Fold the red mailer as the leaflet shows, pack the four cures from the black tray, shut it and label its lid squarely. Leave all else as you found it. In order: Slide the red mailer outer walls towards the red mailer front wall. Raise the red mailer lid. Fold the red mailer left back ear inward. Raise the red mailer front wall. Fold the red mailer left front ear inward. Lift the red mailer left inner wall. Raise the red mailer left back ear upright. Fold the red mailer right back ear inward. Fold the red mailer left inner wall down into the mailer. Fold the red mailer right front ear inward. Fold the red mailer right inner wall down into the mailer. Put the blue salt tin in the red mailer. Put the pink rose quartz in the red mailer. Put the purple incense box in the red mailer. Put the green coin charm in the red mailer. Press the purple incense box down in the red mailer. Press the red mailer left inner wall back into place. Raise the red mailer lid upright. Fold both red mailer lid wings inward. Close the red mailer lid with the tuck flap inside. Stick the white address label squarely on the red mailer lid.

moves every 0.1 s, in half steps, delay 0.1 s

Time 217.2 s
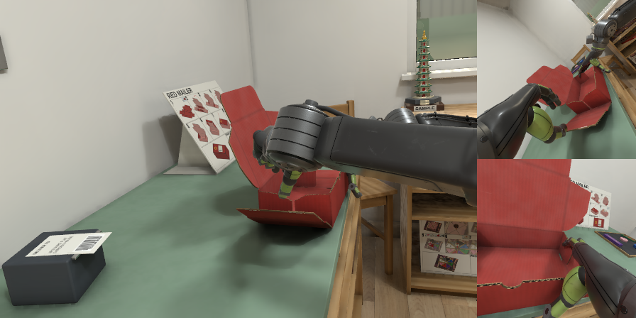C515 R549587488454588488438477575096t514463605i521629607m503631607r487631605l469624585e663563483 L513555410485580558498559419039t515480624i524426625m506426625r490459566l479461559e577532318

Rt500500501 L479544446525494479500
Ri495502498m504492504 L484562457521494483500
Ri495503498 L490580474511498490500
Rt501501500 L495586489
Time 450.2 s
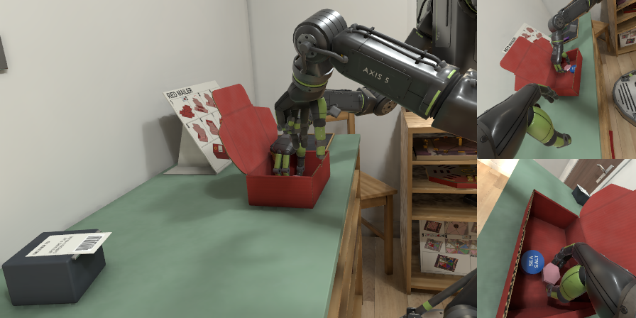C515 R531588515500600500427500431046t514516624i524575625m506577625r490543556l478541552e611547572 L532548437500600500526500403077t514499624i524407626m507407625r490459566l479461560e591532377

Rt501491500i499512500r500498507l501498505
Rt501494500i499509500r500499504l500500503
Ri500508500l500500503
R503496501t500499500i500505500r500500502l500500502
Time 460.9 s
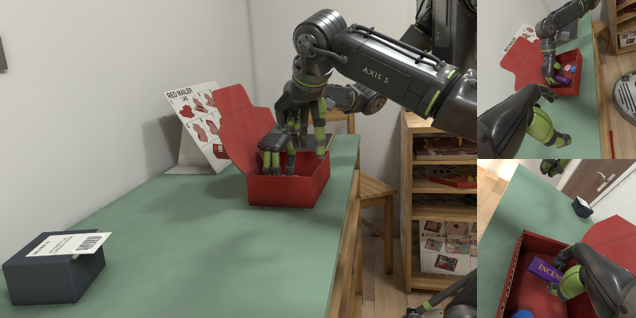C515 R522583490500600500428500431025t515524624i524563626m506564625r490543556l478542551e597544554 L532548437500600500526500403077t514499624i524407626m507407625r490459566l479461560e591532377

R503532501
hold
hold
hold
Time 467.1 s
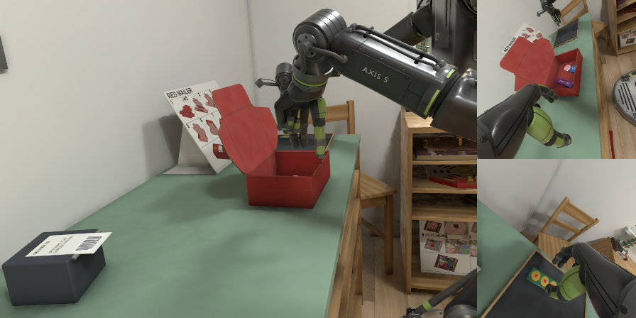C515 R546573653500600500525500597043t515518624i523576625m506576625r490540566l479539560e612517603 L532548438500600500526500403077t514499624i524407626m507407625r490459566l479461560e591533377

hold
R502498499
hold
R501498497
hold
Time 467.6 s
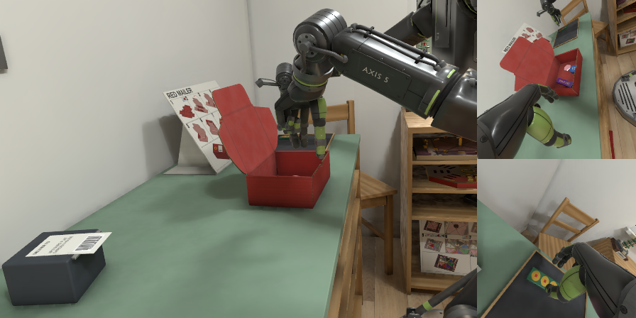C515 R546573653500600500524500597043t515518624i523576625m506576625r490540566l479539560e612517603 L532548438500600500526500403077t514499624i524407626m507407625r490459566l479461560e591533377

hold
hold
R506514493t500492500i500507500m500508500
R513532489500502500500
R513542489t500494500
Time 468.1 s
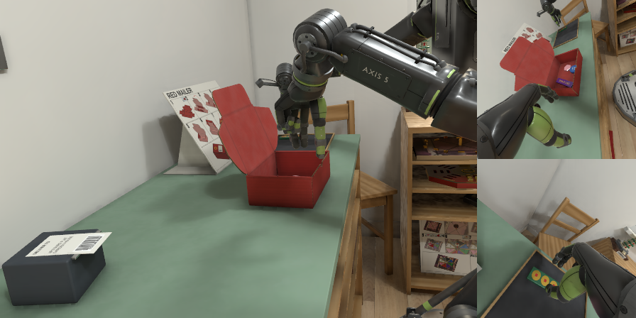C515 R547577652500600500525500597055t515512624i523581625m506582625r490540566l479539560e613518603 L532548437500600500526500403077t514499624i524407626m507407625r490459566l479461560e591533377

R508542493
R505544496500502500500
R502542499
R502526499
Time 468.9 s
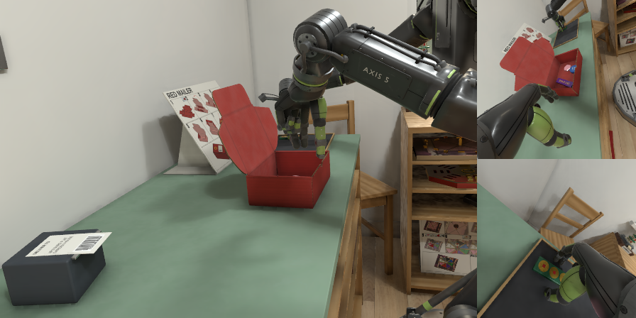C515 R548587651500600500526500596058t515511624i523583625m506584625r490540566l479539560e612522600 L532548437500600500526500403077t514499624i524407626m507407625r490459566l479461560e591533377

Rt500506500
Ri500495500m500495500
Rt500505500i500495500m500495500
Ri500495500m500496500
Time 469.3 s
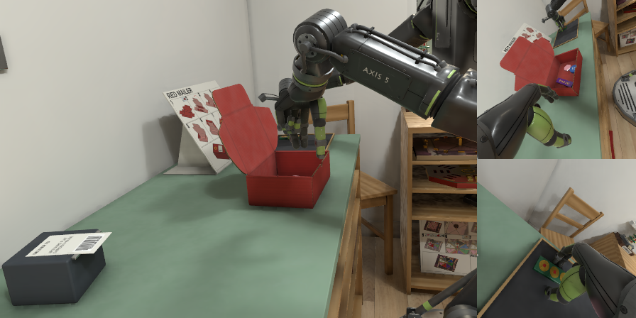C515 R547587651500600500526500597049t514513624i523576625m506577625r490540566l479539560e612522600 L532548437500600500526500403077t514499624i524407626m507407625r490459566l479461560e591533377

Rt501505500i500495500m500496500
Rt501500500i500495500m500496500
Ri500495500m500496500
Ri500495500m500496500
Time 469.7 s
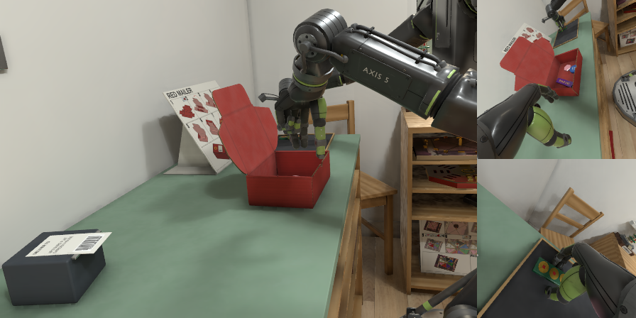C515 R547587651500600500526500597043t515513624i523571625m506572625r490540566l479539560e612522600 L532548437500600500526500403077t514499624i524407626m507407625r490459566l479461560e591533377

Ri500495500m500496500
Ri500495500m500496500
Ri500494500m500496500
Ri500494499m500496500
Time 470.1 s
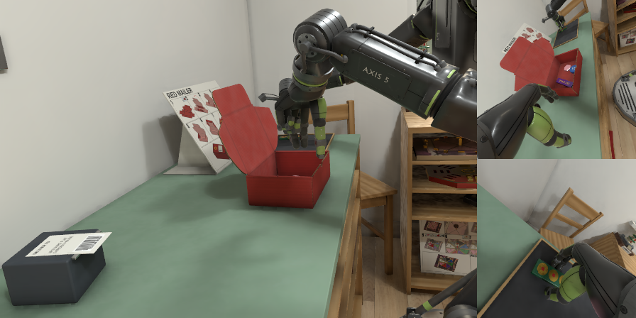C515 R548587651500600500526500596039t515513624i524566626m506567625r490540566l479539560e612522600 L532548437500600500526500403077t514499624i524407626m507407625r490459566l479461560e591533377

Ri500493499m500496500
Ri500494499m500496500
Ri500496500m500496500
Ri500501500m500496500
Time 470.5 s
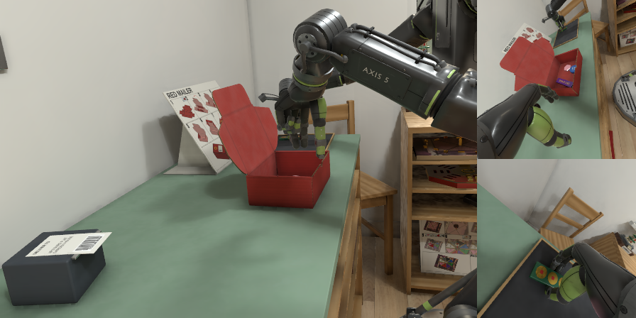C515 R548587651500600500526500596033t515513624i524560625m506562625r490540566l479539560e612522600 L532548437500600500526500403077t514499624i524407626m507407625r490459566l479461560e591533377

Rm500496500
Rt500505500i500499500m501500500
Rt500511499i499496499m500498498r500500499l500500499
Rt501517498i499493498m500495497r500500497l501500497
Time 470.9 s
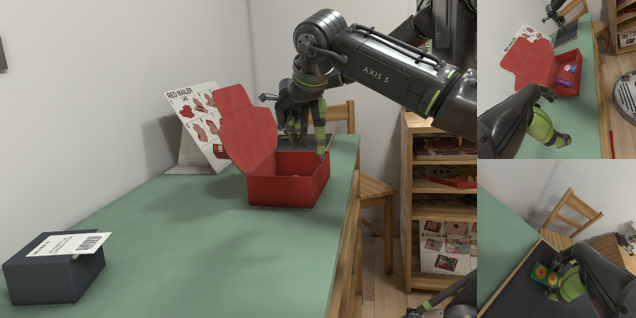C515 R548587651500600500526500597032t515514624i524560625m506561625r490540566l479539560e612522600 L532548437500600500526500403077t514499624i524407626m507407625r490459566l479461560e591533377

Rt501518498i499493498m499493497
Ri499493498r500500497l501500497
Ri499492498r500500497
Rm500493498r500500497l500500498
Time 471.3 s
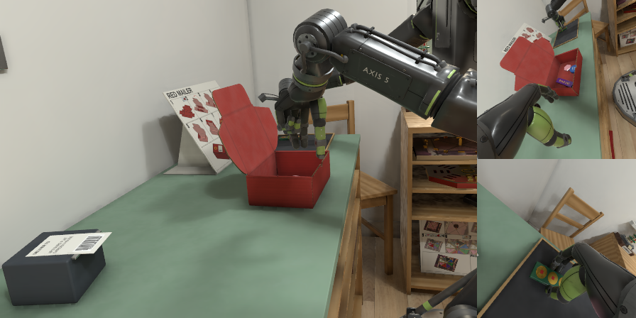C515 R547587650500600500526500597030t515516624i524559625m506561625r490540562l479539556e612522600 L532548437500600500526500403077t514499624i524407626m507407625r490459566l479461560e591533377

Rr500500497l500500498
hold
Rt502518497r500501497l500501498
hold
R506496498
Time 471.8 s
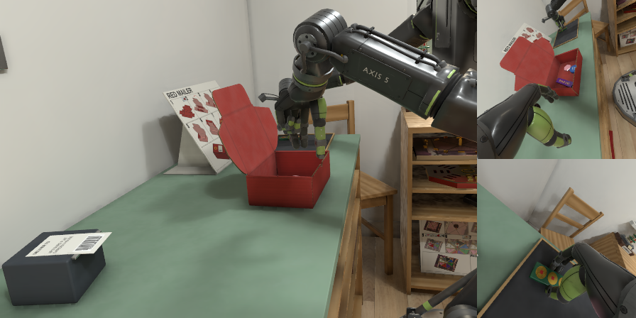C515 R547587651500600500526500597030t515515624i524559625m506560625r491540558l479540553e612522600 L532548437500600500526500403077t514499624i524407626m507407625r490459566l479461560e591533377

R510466481r499501499l500501498
R515438462500498500500
R521442443500486500500
R524466430500474500500r500501499l500501499
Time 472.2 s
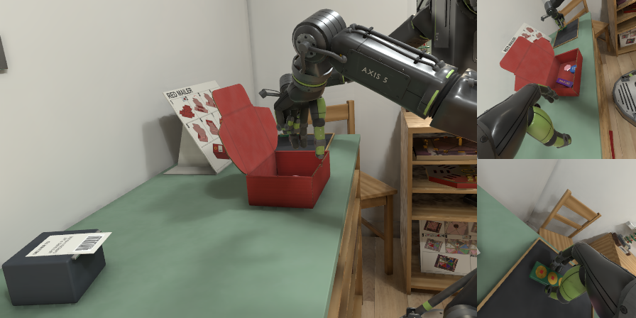C515 R549580645500600501524499597030t515516624i524559626m506560625r490541557l478541551e620521605 L531548438500600500526500403077t514499624i524407626m507407625r490459566l479461560e591533377

R525484426497466499500e559494524
R524492429497464499500e555490521
R522496429497462499500e550490517
R522496429497460499500
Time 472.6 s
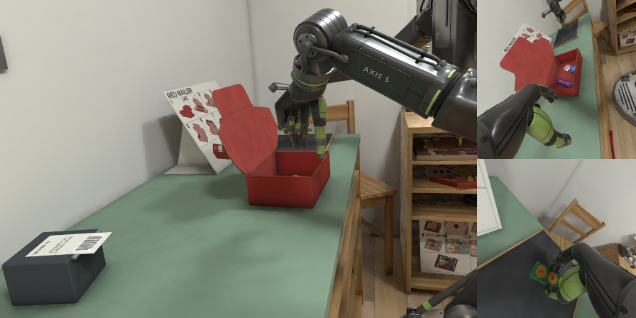C515 R554576630500600501500499600029t515516624i524559626m506560625r490542556l478542551e632520609 L532548437500600500526500403077t514499624i524407626m507407625r490459566l479461560e591532377

R520494430498460501500
R516492430498462501500
R512488431500462500500
R507486431499462498500
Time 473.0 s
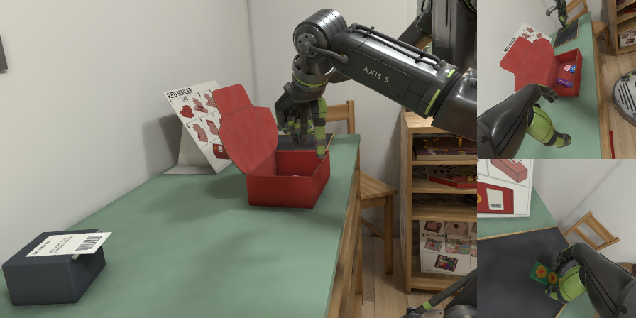C515 R557575616500600500471500596029t515516624i524559626m506560625r490542556l478542551e639518611 L532548437500600500526500403077t514499624i524407626m507407625r490459566l479461560e591532377

R506484431499462498500
R504482432498462501500
R502480433498462501500
R499478432500462500500
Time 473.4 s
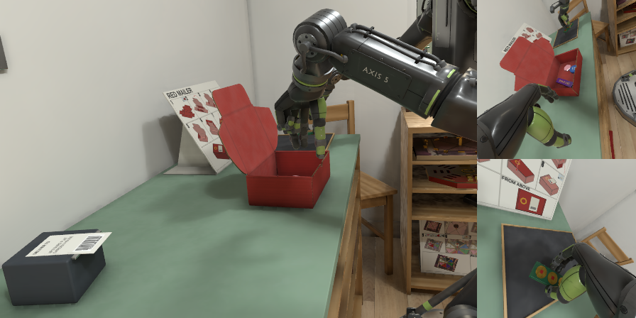C515 R558572601500600500445500584029t515516624i524559626m506560625r490542556l478542551e642517612 L532548437500600500526500403077t514499624i524407626m507407625r490459566l479461560e591532377

R495476433500462500500e494492502
R494474434498462501500e493492503
R492474435498462501500e490496502
R494474434500462500500
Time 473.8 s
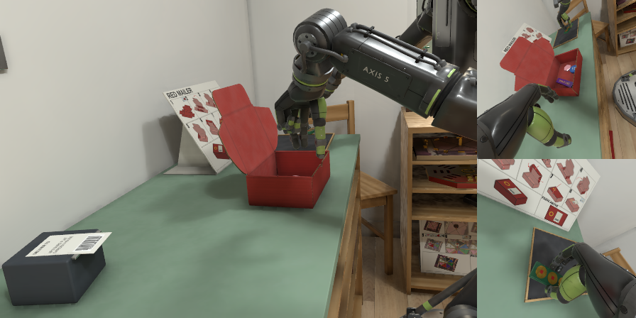C515 R557567587500600500424500565029t515516624i524559626m506560625r490542556l478542551e640516612 L531548437500600500526500403077t514499624i524407626m507407625r490459566l479461560e591533377

R494472434500462500500
R494474434497462499500
R492474435497462499500
R492474436500462500500
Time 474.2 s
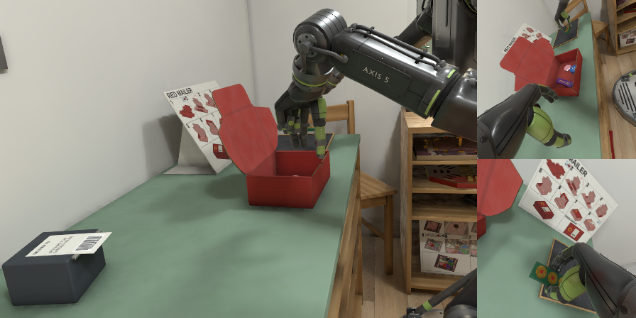C515 R555562572500600500409500541029t515516624i524559626m506560625r490542556l478542551e636517612 L532548437500600500526500403077t514499624i524407626m507407625r490459566l479461560e591533377

R494474436500462500500
R494474434500462500500
R492474435498462501500
R490476435498462501500
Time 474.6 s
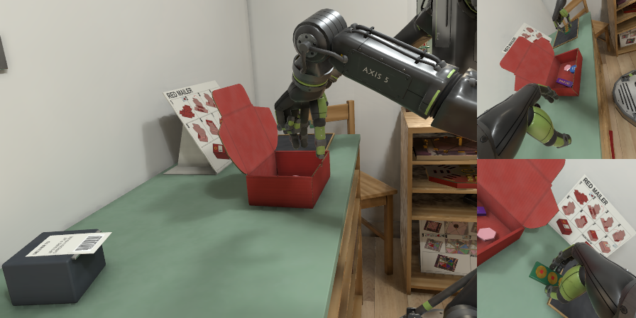C515 R553556556500600500400500510029t515516624i524559626m506560625r490542556l478542551e630518610 L532548437500600500526500403077t514499624i524407626m507407625r490459566l479461560e591533377

R487480434500462500500e459500488
R487484434500462500500
R484488436498462501500
R481494434498462501500
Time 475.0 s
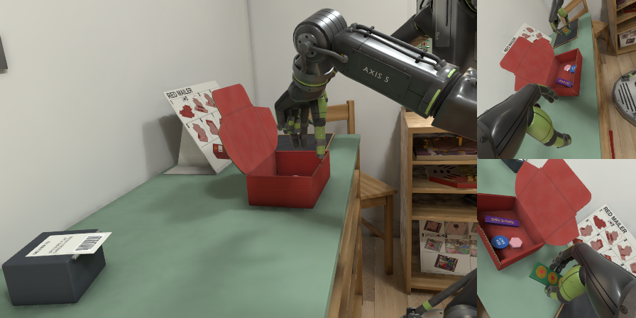C515 R549553542500600500402500481029t515516624i524559626m506560625r490542556l478542551e620519606 L532548437500600500526500403077t514499624i524407626m507407625r490459566l479461560e591532377

R477496436500462500500
R475500437500462500500
R472506438498462501500
R471512441500462500500
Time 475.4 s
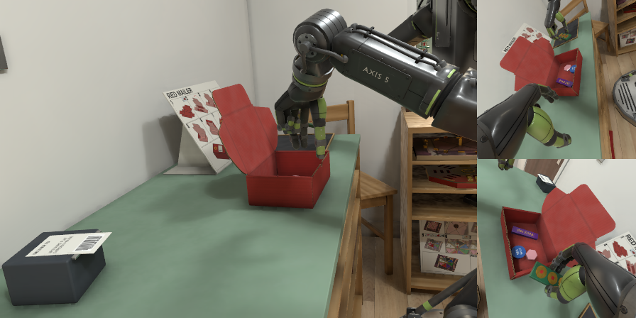C515 R544553530500600500410500457029t515516624i524559626m506560625r490542556l478542551e610521599 L532548437500600500526500403077t514499624i524407626m507407625r490459566l479461560e591532377

R469514443500462500500
R467518442498464501500
R459526434499474503500
R455534429501484502500
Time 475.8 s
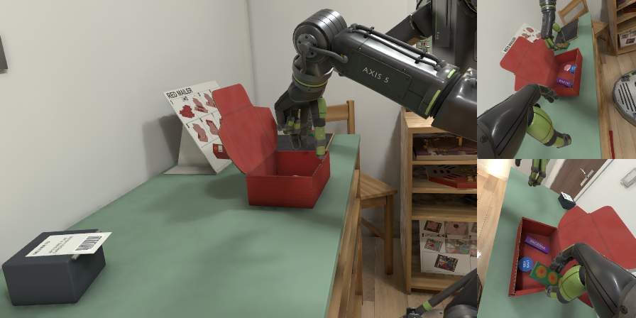C515 R537557517500600500424500435029t515516624i524559626m506560625r490542556l478542551e599522590 L531548437500600500526500403077t514499624i524407626m507407625r490459566l479461560e591532377

R459550432
R465558443e470522445
R483540468
R496514491
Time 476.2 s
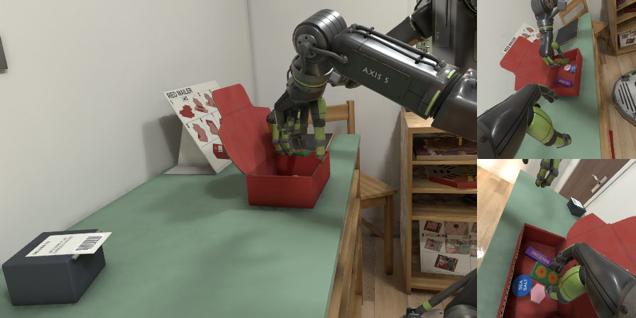C515 R528568503501600501428501431029t515516624i524559626m506560625r490542556l478542551e592526579 L531548437501600500526500403077t514499624i524407626m507407625r490459566l479461560e591533377

hold
R503498503
Rt503517497r500501500
hold
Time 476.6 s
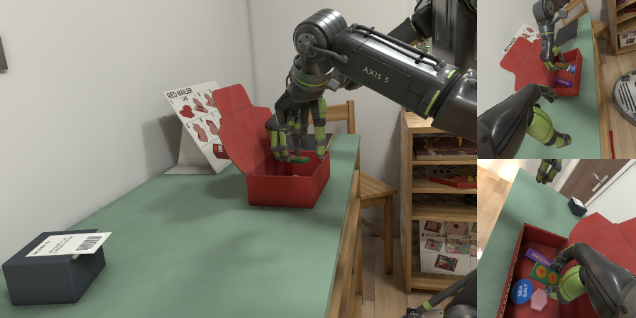C515 R528569503500600501427500431029t515516624i524559626m506560625r490542556l478542551e592526579 L532548437500600500526500403077t514499624i524407626m507407625r490459566l479461560e591533377

hold
R503496503
hold
Rt500517498
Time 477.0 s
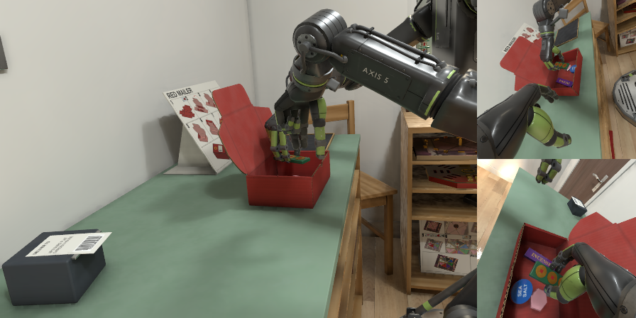C515 R528569503500600501427500431029t517516624i524560626m506560625r490543556l478542551e593526579 L531548437500600500526500403077t514499624i524407626m507407625r490459566l479461560e591533377

R501498502
hold
R503510501
R503534501
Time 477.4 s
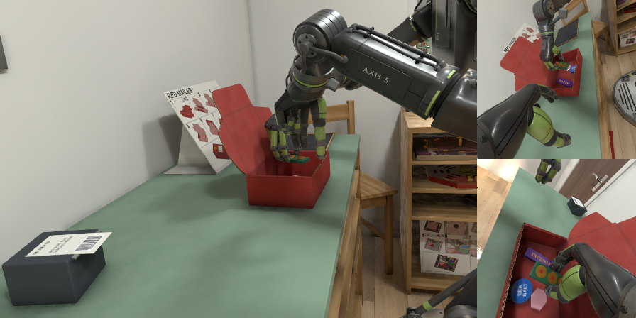C515 R528569503500600501427500431029t516516625i524559626m506560625r490543556l478542551e593527579 L532548437500600500526500403077t514499624i524407626m507407625r490459566l479461560e591533377

R503554501
R503560501
R503558501
R503558501498500501500
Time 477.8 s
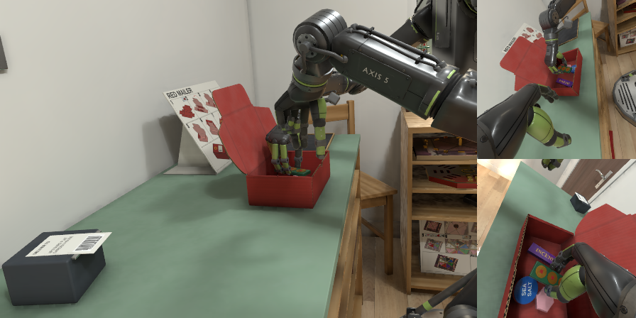C515 R528581503500600501427501431029t516516625i524559626m506560625r490543556l478542551e595532577 L532548437500600500526500403077t514499624i524407626m507407625r490459566l479461560e591533377

R503544501
hold
hold
hold
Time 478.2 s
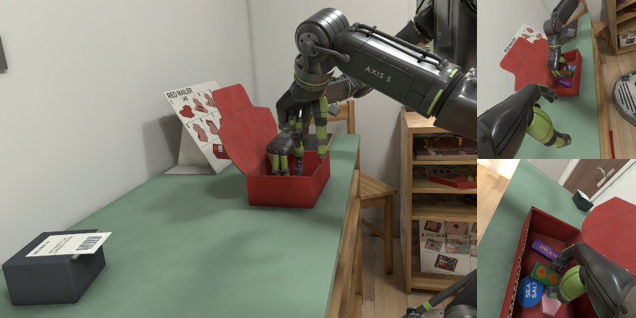C515 R528585502500600501427500431030t514514625i524558625m506560625r490543556l478542551e595533575 L532547437500600500526500403077t514499624i524407626m507407625r490459566l479461560e591533377

R505528507
R504516505
R503496503
R495488498
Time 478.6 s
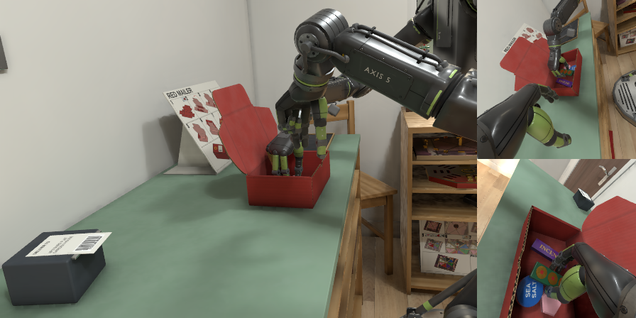C515 R528585503501600501427502431030t515515625i524558625m506560625r490543556l478542551e595532575 L532548437500600500526500403077t514499624i524407626m507407625r490459566l479461560e591533377

R484488493
R486498492
R494510496
R502518499
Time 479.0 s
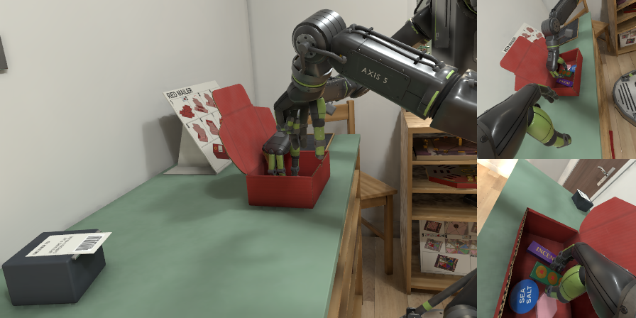C515 R525584501500600500427500431029t515515625i524559626m506560625r490543556l478542551e594533573 L531548437500600500526500403077t514499624i524407626m507407625r490459566l479461560e591533377

R503520501
R503516501
R503516503t500518497m500495498
hold
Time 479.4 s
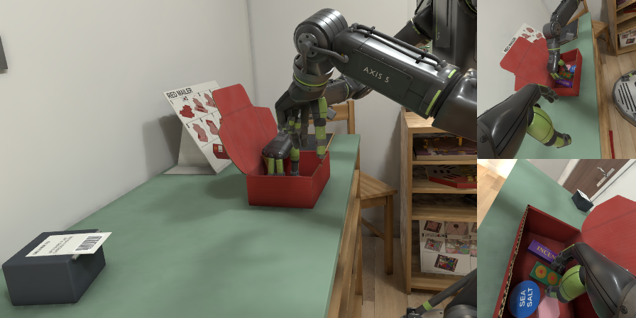C515 R525586501499600499427499431029t516515625i524558625m506558624r490543556l478542551e594533573 L532548437500600500526500403077t514499624i524407626m507407625r490459566l479461560e591533377

hold
Rt499519497m500498500
hold
hold
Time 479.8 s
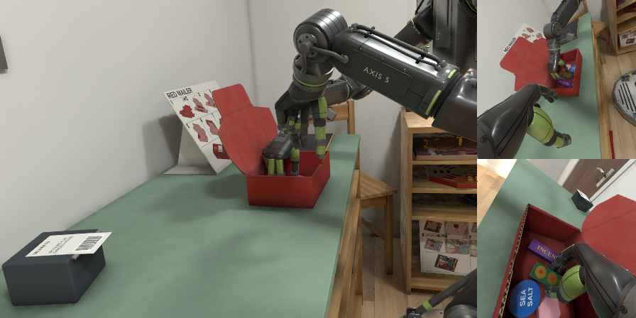C515 R525587501498600499427498432029t516514625i524558625m506558624r490543556l478542551e595534573 L532548437500600500526500403077t514499624i524407626m507407625r490459566l479461560e591533377

Rt499510499i499497499m500499500
Rt501500500i500499500m500500499
Rt500498500i500502500m500502500
Rt500497500i500505500m500505501
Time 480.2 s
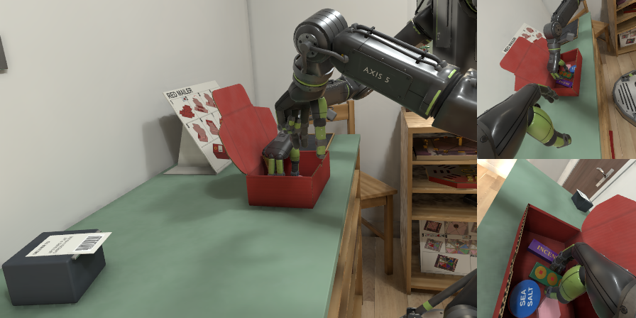C515 R524587501498600499427498431031t516511625i524558625m506557623r490543556l478542551e595534573 L532548437500600500526500403077t514499624i524407626m507407625r490459566l479461560e591533377

Rt499496499i500515500m500515502r500499502l500499501
Rt499499499i501517500m500519503r500500504l501497503
Rt499501500i500518501m500523504r500499503l500499504
Rt499503500i500513500m500520503r500498506l500499503
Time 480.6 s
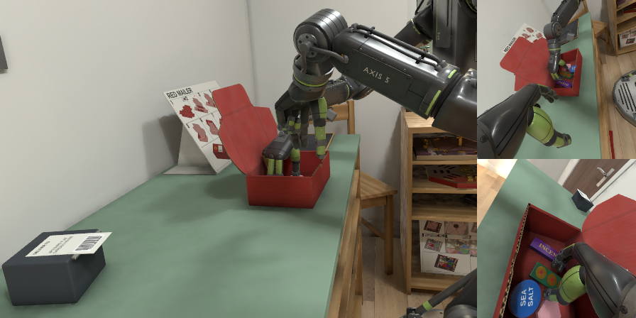C515 R525587501499600499427498431045t516509624i524571625m506567623r490542559l478540553e595534573 L532548437500600500526500403077t514499624i524407626m507407625r490459566l479461560e591533377

R503502501t499504500i500508500m500517503r500498505l501499505
R503490501t500506500i500501500m500513502r500499505
R503464501t500507500i500496500m500508502r500500502l501500504
R503430501t500506500i500495500m500498500r500500502
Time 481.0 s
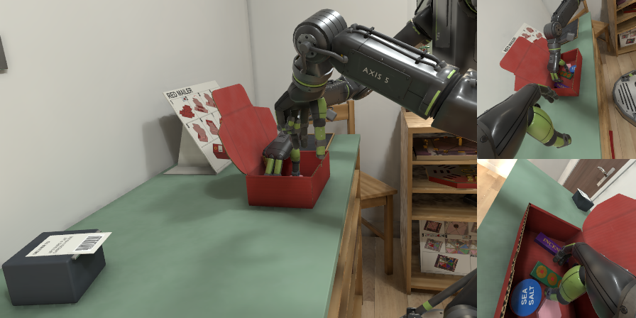C515 R525586501500600500427500431054t515514624i524580625m506585626r490540565l479539558e594533573 L531548437501600500526500403077t514499624i524407626m507407625r490459566l479461560e591533377

R506408504i500496500m500491500r500500501l500500501e480460521
R509400512m500490499
R517410528
R530424549
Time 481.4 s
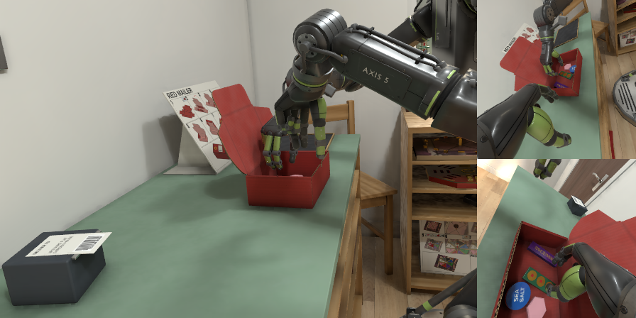C515 R526567502499600500427499431043t515519624i524575625m506577625r490540566l479539560e592525579 L532548437500600500526500403077t514499624i524407626m507407625r490459566l479461560e591533377

R541440568499506503500m500499500
R549454577496516506500m500499500
R555466582495522508500
R555468582495526508500
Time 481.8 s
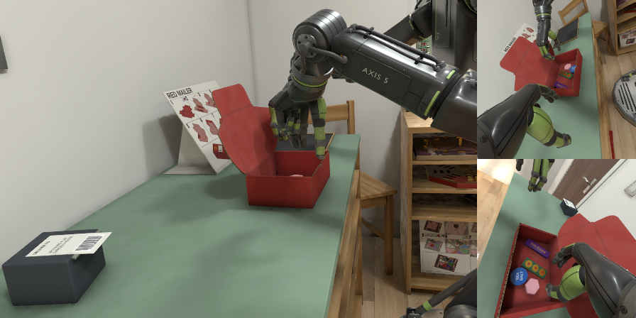C515 R534555517496600498422496437042t515519624i524575625m506575625r490540566l479539560e603522594 L531548437500600500526500403077t514499624i524407626m507407625r490459566l479461560e591533377

R553468582495526508500
R552468583495526508500
R553468582495526510500
R553468580495526510500
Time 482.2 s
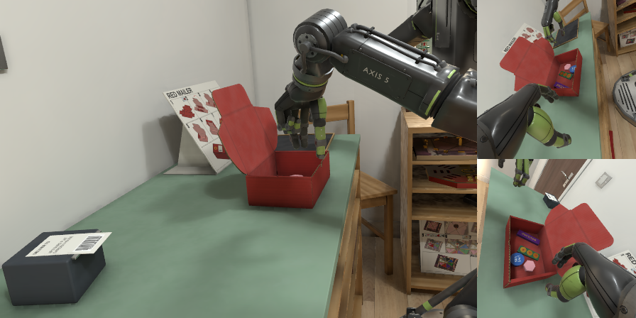C515 R545548535488599496412488454041t515519624i524575625m506575625r490540566l479539560e622518608 L532548437500600500526500403077t514499624i524407626m507407625r490459566l479461560e591533377

R553468582495526508500
R553468582495526508500
R553468582494526511500
R553468580494526511500
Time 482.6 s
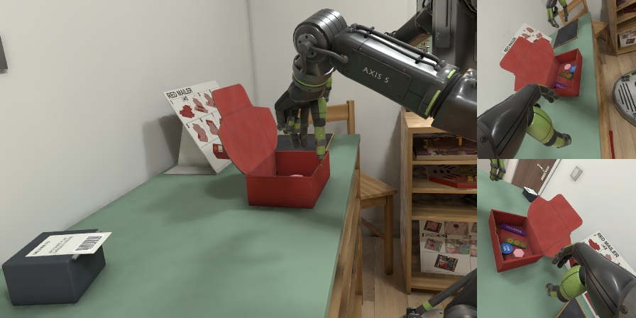C515 R557541555478597495406478475041t515519624i524575625m506575625r490540566l479539560e646506616 L532548437500600500526500403077t514499624i524407626m507407625r490459566l479461560e591533377

R542476563497522508500
R520488529499510503500
hold
R498500501
